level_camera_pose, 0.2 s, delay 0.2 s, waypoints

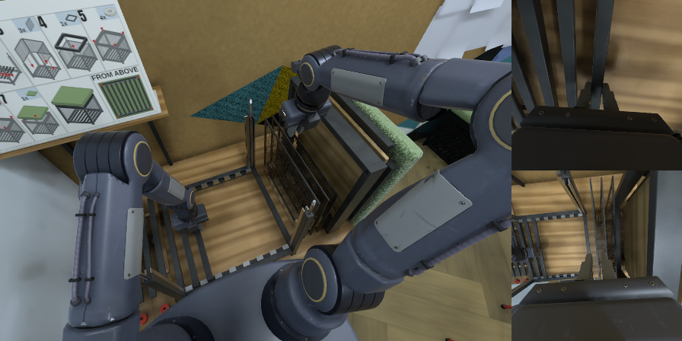R 109 465 463, -8 97 24, 93 -2 38, 16. L -218 831 322, 2 100 -3, 93 0 38, 20. Base. Camera 881, 0 82 58, 100 0 0
R527616366492597524593498538016 L445708330502600497593500538020 B500500500

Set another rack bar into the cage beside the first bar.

R527616366492597524593499538016 L446709331501600499592500539009
